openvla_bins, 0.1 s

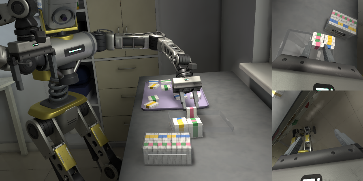R -293 -31 805, 8 94 33, -57 31 -76, 110. L 211 63 1045, 9 90 -44, -100 9 -1, 38. Base. Camera 518, -8 -94 -33

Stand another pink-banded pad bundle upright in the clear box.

128 128 128 128 128 128 255 128 133 127 128 129 127 85 128 128 128
